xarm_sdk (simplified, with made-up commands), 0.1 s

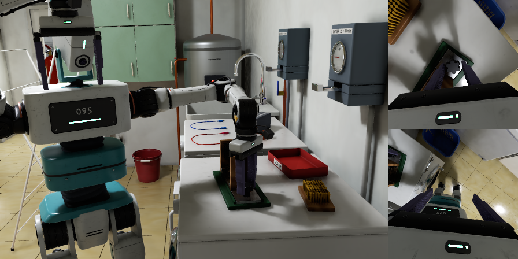R 302 -43 427, 0 0 -100, 0 -100 0, 128. L 414 437 56, 0 0 -100, 38 -92 0, 54. Base. Camera 1273 -183 533, -86 44 -26, 46 89 -3
right.set_servo_cartesian([301.6, -43.2, 427.3, -179.9, 0.0, 0.0])
right.set_gripper_position(850)
left.set_servo_cartesian([413.8, 436.6, 56.4, -179.8, -0.1, 22.6])
left.set_gripper_position(356)
base.move(0.0, 0.0, 0.0)

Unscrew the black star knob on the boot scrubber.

left.set_servo_cartesian([413.8, 436.8, 56.4, -179.8, -0.1, 22.8])
left.set_gripper_position(111)
